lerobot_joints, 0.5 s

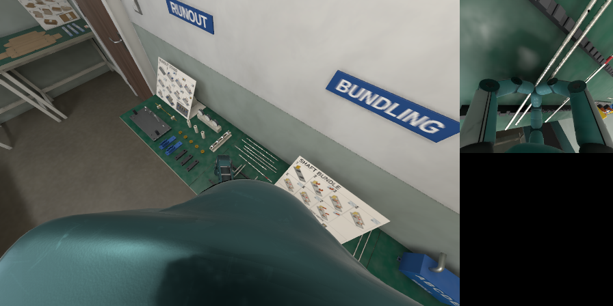R joints -23 10 63 12 -61 136, 377 107 796, -18 -36 -91, -41 -82 40, 3, tips 0 -14 137, 7 4 138, -7 4 138. Torso joints 838. Base. Camera 91 17 1714, 46 13 -88, 27 -96 0
{"j1.pos": -23.3, "j2.pos": 10.4, "j3.pos": 63.1, "j4.pos": 11.5, "j5.pos": -61.4, "j6.pos": 135.6, "grip.pos": 2, "thumb_x.pos": 0.0, "thumb_y.pos": -13.8, "thumb_z.pos": 136.8, "index_x.pos": 7.4, "index_y.pos": 4.3, "index_z.pos": 137.6, "middle_x.pos": -6.7, "middle_y.pos": 3.9, "middle_z.pos": 138.1, "t1.pos": 838.1, "forward.pos": 0.0, "left.pos": 0.0, "turn_left.pos": 0.0}

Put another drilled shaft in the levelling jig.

{"j1.pos": -23.1, "j2.pos": 9.1, "j3.pos": 68.0, "j4.pos": 11.2, "j5.pos": -64.9, "j6.pos": 136.2, "grip.pos": 0, "thumb_x.pos": 0.0, "thumb_y.pos": -7.3, "thumb_z.pos": 133.8, "index_x.pos": 2.5, "index_y.pos": 1.3, "index_z.pos": 132.2, "middle_x.pos": 0.5, "middle_y.pos": -0.3, "middle_z.pos": 132.0, "t1.pos": 838.0, "forward.pos": 0.2, "left.pos": 0.0, "turn_left.pos": 0.0}
